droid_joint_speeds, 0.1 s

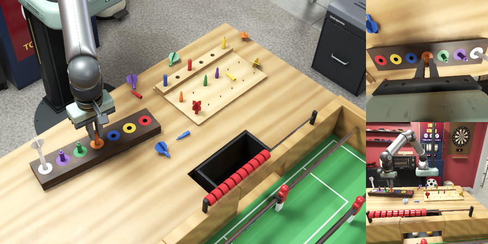R joints 24 50 -5 76 5 54 -21, 599 -286 77, 0 0 -100, -16 -99 0, 10. Torso joints 517. Base. Camera 1377 -716 1130, -47 45 -76, 68 73 1

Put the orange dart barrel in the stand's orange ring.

[0.00, 0.07, 0.00, -0.03, 0.00, -0.03, 0.00, 1.00, 0.000, 0.000, 0.000, 0.00]
